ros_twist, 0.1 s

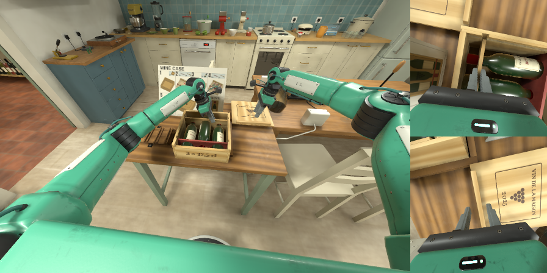R 782 -204 108, 0 21 -98, 100 0 0, 37. L 723 33 87, 1 -42 -91, -100 -1 -1, 7. Base. Head 7 46. Camera 136 8 565, 69 8 -72, 11 -99 0

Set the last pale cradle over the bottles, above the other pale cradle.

right_twist: {linear: {x: 0.000, y: 0.000, z: 0.000}, angular: {x: 0.00, y: 0.00, z: 0.00}}
right_gripper: {position: 0.037}
left_twist: {linear: {x: 0.000, y: 0.000, z: 0.000}, angular: {x: 0.00, y: 0.00, z: 0.00}}
left_gripper: {position: 0.000}
cmd_vel: {linear: {x: 0.000, y: 0.000}, angular: {z: 0.00}}
head: {pan: 0.00, tilt: 0.00}
